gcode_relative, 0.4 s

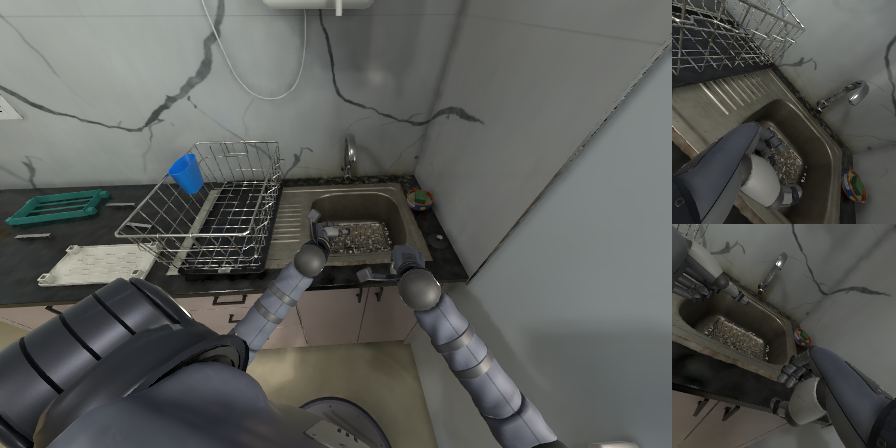R 506 75 301, 23 8 -97, 92 32 24, 24, tips 15 28 124, 21 66 125, 4 67 125, -12 67 122, -28 69 109. L 552 273 326, 87 -37 -32, -25 -90 34, 35, tips 15 -12 125, 15 -82 126, 6 -44 74, -10 -40 66, -22 -39 60. Base. Head 30 46. Camera 121 42 844, 60 35 -72, 51 -86 0

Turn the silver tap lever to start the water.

T1 G91 G1 X0.1 Y-1.2 Z-0.1 A0.0 B0.1 C-0.5 S24.2
T2 G91 G1 X0.6 Y-1.1 Z0.3 A0.0 B0.1 C-0.5 S35.4
M100 (base) 10.3 0.2 2.3
